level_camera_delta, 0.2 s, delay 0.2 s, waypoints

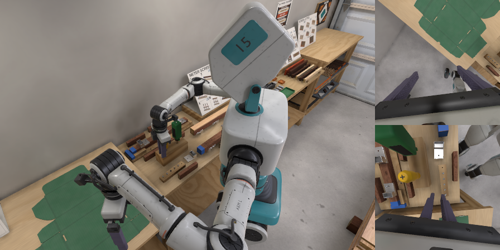R -133 867 807, -1 100 1, 48 1 -88, 21. L -184 663 339, 0 100 0, -2 0 100, 128. Base. Camera 1020, 0 64 77, 100 1 0

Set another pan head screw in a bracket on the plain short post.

R570535525500470498500 L500499501500500500500 B500500500
